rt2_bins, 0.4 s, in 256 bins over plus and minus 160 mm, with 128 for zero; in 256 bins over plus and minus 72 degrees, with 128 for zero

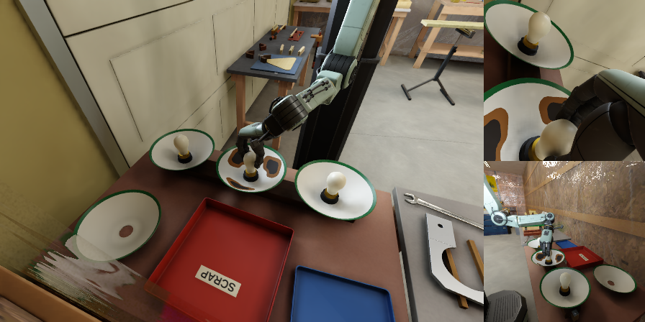R 483 -264 947, 0 0 -100, -59 -81 0, 48, tips 22 20 149, 31 87 150, 8 87 150, -13 49 71. Base. Camera 1023 -114 1460, -69 -23 -69, -32 95 -1

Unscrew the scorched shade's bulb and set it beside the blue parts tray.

0 128 128 128 128 128 189 183 127 128 128 128 128 128 128 128 128 128 130 125 128 128 128
